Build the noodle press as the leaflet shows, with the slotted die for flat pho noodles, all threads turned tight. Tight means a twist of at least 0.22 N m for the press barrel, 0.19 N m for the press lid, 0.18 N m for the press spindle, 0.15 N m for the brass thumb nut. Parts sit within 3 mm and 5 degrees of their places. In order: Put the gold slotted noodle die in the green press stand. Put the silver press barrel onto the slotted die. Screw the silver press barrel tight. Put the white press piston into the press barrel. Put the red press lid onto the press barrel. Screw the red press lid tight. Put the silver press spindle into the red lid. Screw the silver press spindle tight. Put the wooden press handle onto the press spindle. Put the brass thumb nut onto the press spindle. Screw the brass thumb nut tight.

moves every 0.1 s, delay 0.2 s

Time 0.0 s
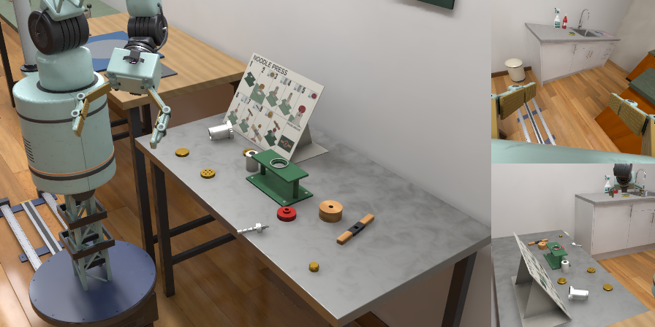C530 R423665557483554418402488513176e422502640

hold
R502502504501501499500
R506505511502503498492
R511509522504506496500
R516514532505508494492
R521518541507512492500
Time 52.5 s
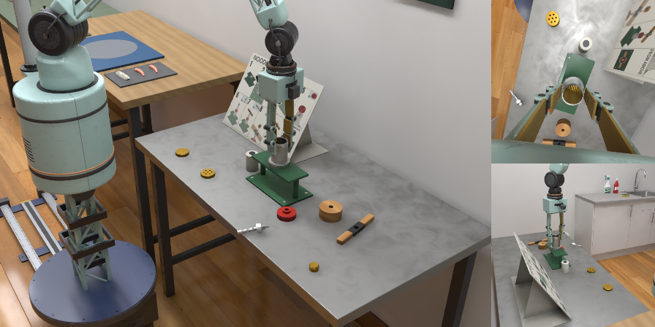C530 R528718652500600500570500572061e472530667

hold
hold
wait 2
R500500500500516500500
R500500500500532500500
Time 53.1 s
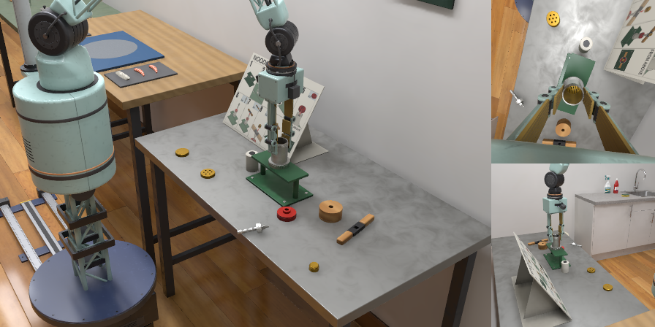C530 R528718652500600500570500572051e472530667

R500500500500541500500
R500501500501541498500
R501501500500540499500
R500501500500541500500
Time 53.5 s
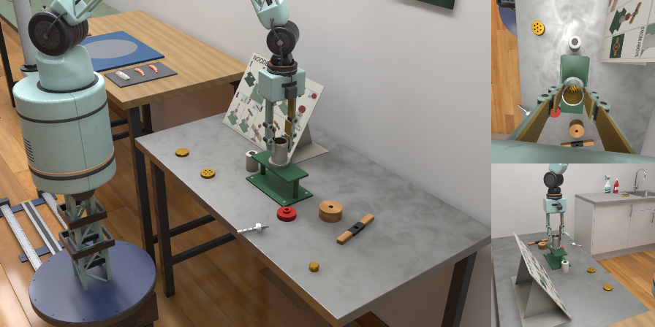C530 R528718652500600499590501544051e472530667

R500501500500541500500
R500501500500541499500
R500500500500541498500
R500500500501541500500
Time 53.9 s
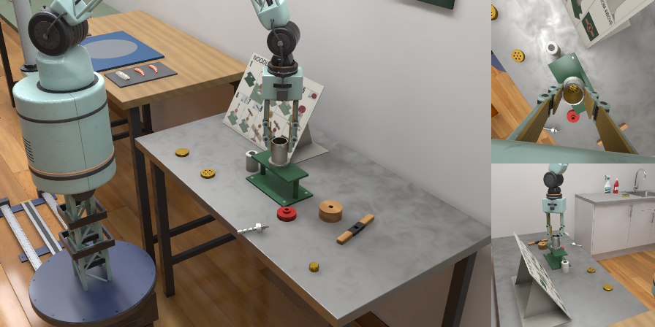C530 R528718652499600500599501489052e473531667

R500500500501541502500
R500501500500540501500
R500500500500533499500
R500500500500528501500
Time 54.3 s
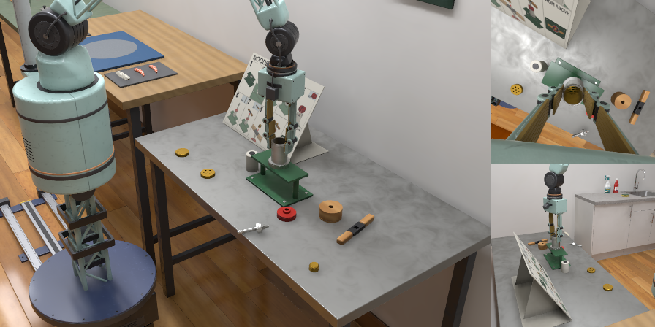C530 R528718652500600500578500437051e472530667

R499500500500525500500
R500500500500524500500
R499500500501523501500
R500500500501523501500
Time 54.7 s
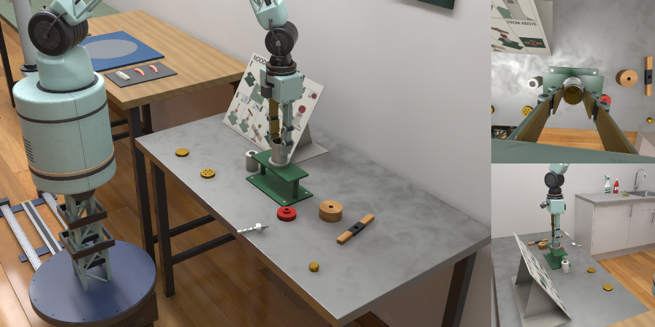C530 R528718652501600499545499411051e472530667

R500500500500517500500
R500500500500510499500
hold
R500500500500502500500
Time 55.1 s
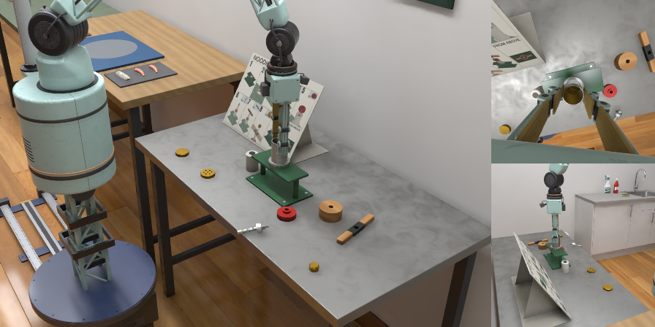C530 R528718652500600500521500402051e472530667

hold
hold
R500500500500503500500
R500500500500504500500
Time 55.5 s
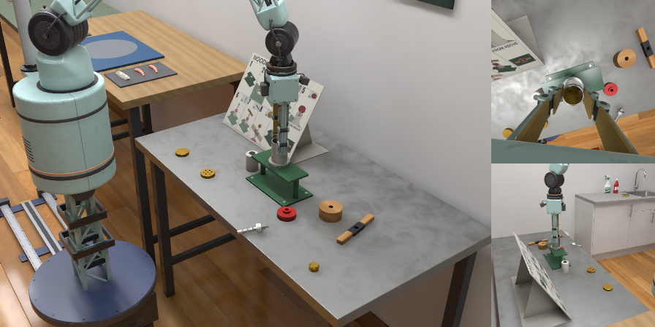C530 R528718652500600500515500401051e472530667

R500500500500505500500
R500500500500505500500
R500500500500504500500
R500500500500503500500
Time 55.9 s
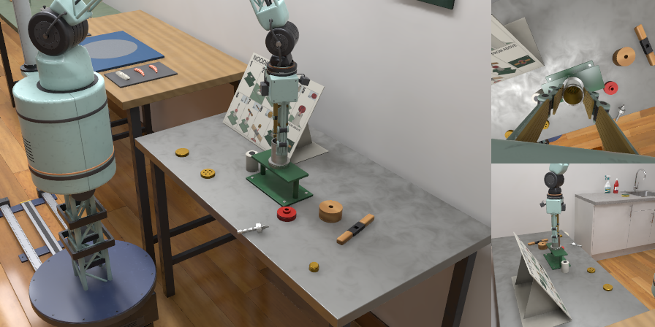C530 R528718652500600500511500401051e472530667

R500500500500503500500
hold
R500500500500503500500
hold
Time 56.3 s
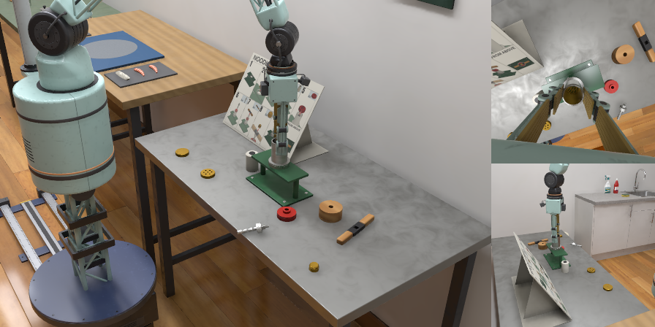C530 R528718652500600500507500400050e472530667

R500500500500503500500
hold
hold
hold
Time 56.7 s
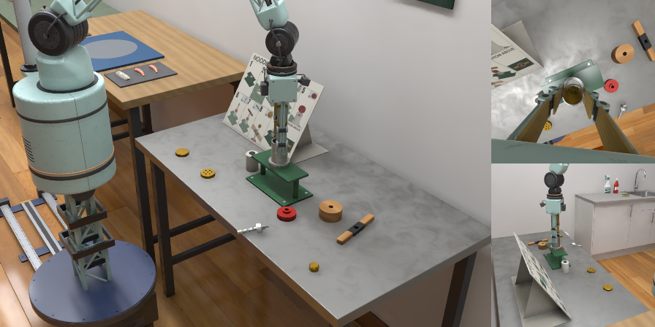C530 R528718652500600500506500400050e472530667

hold
R500500500500502500519
hold
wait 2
R500496500
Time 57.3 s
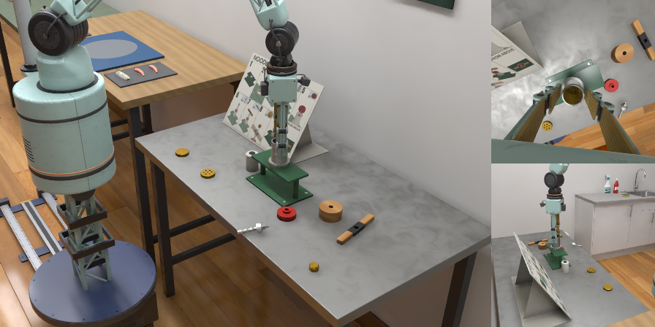C530 R528718652500600500505500400070e472530667

R499487500
R499479501499495498500
R498474503498485495500
R495478508497474493500
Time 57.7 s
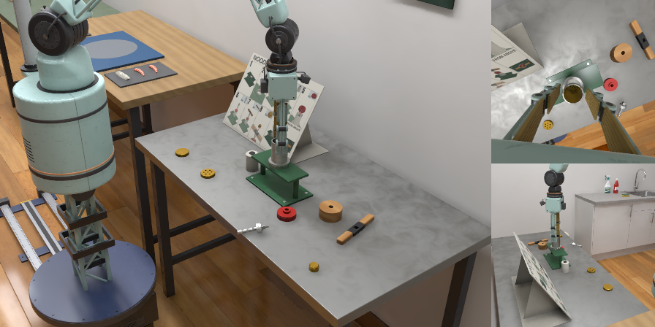C530 R528716652500600500504500400070e471529667

R488486514495466492500
R484493520494462492500
R481496524492462490500
R481497526492468489500
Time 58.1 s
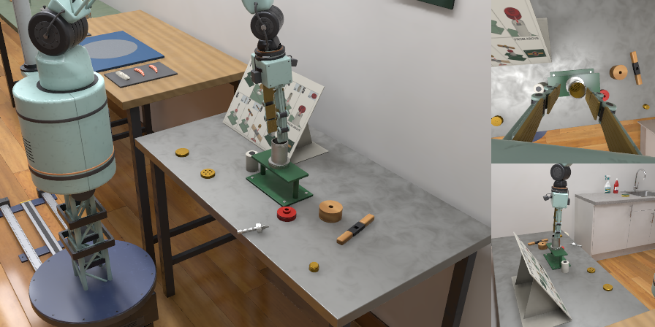C530 R526708655510599497536494407070e463520671

R482499524494477490500
R485500520494484492500
R485501520493485494500
R484502524491477498500
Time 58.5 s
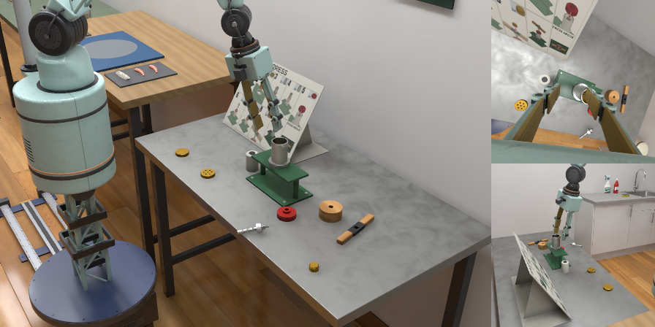C530 R517706665529596495573475436070e457514677

R482502521489472501500
R484505520488469503500
R485507521487468503500
R486509518486468504500
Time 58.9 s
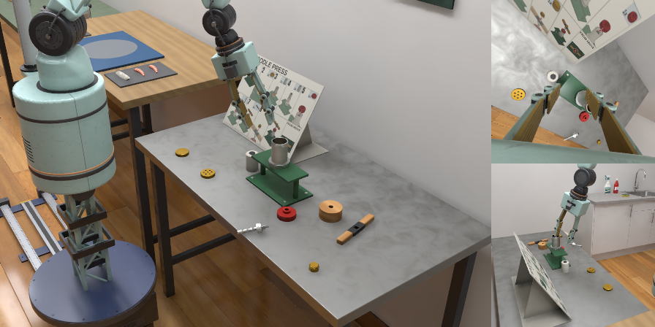C530 R510707674534594491588465468070e456512684

R487511516486468504500
R489514514485468505500
R490516511485468506500
R493520510484469507500
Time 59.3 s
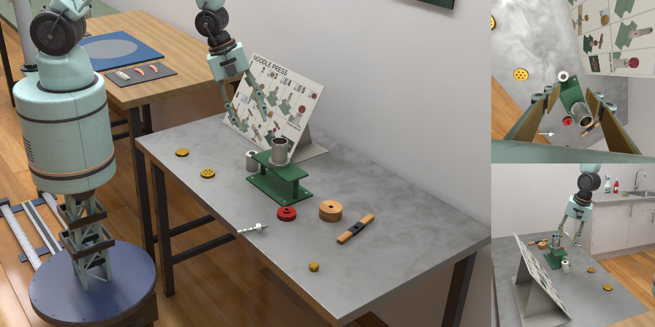C530 R505711682535593488593468518070e460514691

R495523507483469507500
R497525504484470507500
R499526501485473507500
R502525498489481506500
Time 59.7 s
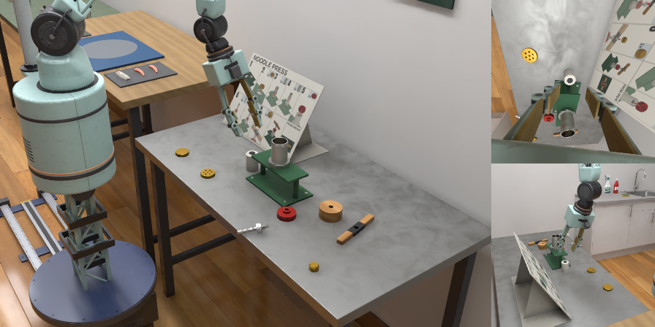C530 R502719685533593482576485563070e468522699

R504523498493490504500
R503515497
R502509498499499500500
R501503499
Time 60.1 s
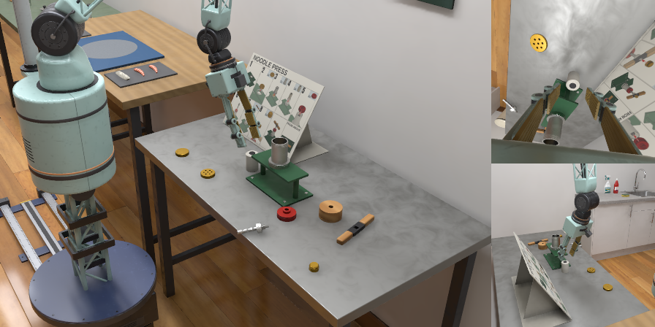C530 R503729684531592477559500580070e478532704

hold
hold
hold
hold
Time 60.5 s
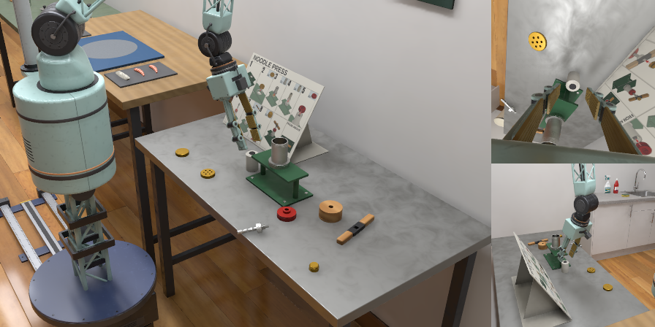C530 R504731684531592477559500581070e480535704

R502509497
R505517495501500500500
R507521494
R505517495
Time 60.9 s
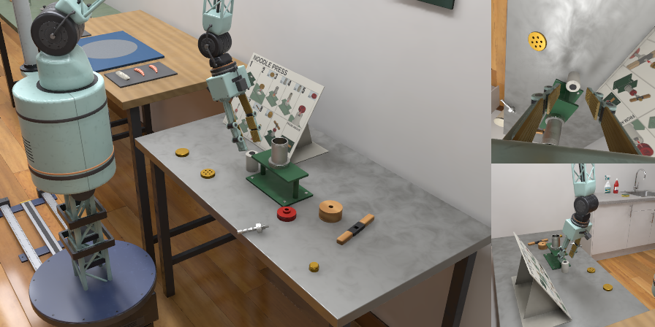C530 R504733684531592477559500581070e481536704

R503509497500500500500
hold
hold
R500500500500500500460
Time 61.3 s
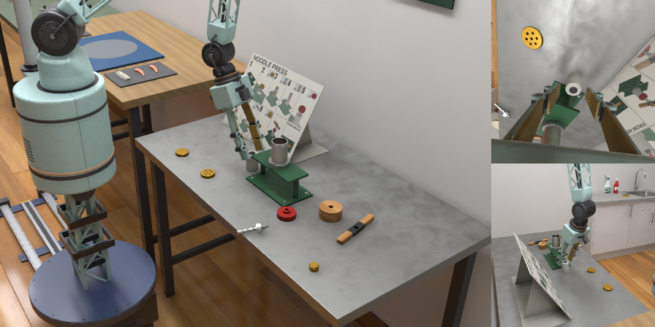C530 R506739682531592477559500581070e486543701

R500501500500500500460
R500500500500500500460
R500500500500500500460
R500500500500500500467
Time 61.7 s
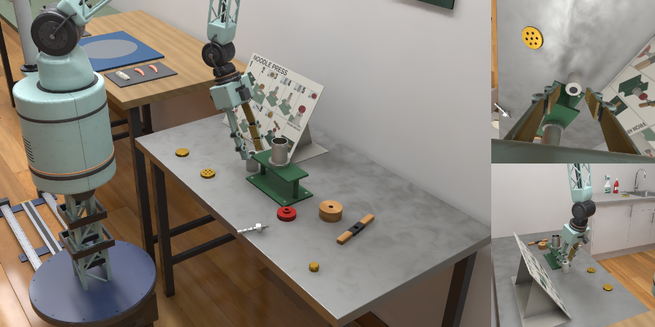C530 R506739682531592477559500581062e486543701

hold
hold
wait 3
R500492500
R500481500500499500500
